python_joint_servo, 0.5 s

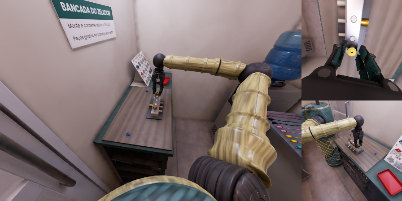R joints 134 72 52 111 -77 -89 -89, 637 -463 119, 1 1 -100, 83 56 1, 37. Torso joints 563. Head -34 38. Camera 122 -49 544, 65 -44 -62, -56 -83 0
arm.servo_j([2.345, 1.258, 0.901, 1.940, -1.340, -1.554, -1.558])
arm.gripper.move(0.037)
torso.move(0.563)
head.move(-0.595, 0.662)

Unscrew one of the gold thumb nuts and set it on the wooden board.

arm.servo_j([2.384, 1.248, 0.851, 1.939, -1.331, -1.538, -0.517])
head.move(-0.594, 0.662)
